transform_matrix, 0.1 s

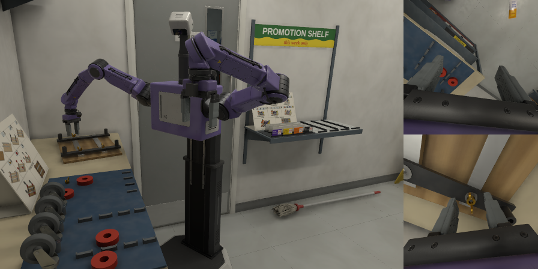R 251 -737 69, 0 0 -100, 98 20 0, 47. L 436 392 357, 0 0 -100, 0 100 0, 94. Base. Camera 1098 906 550, -77 -58 -27, -61 79 2
right matrix: -0.205 0.979 0.000 0.251 0.979 0.205 0.000 -0.737 0.000 0.000 -1.000 0.069; gripper: 0.047
left matrix: -1.000 0.000 0.000 0.436 0.000 1.000 0.000 0.392 0.000 0.000 -1.000 0.357; gripper: 0.094
base: 0.000 0.000 0.000

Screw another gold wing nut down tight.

right matrix: -0.127 0.992 0.000 0.249 0.992 0.127 0.000 -0.744 0.000 0.000 -1.000 0.068; gripper: 0.041
left matrix: -1.000 0.000 0.002 0.436 0.000 1.000 0.000 0.392 -0.002 0.000 -1.000 0.357
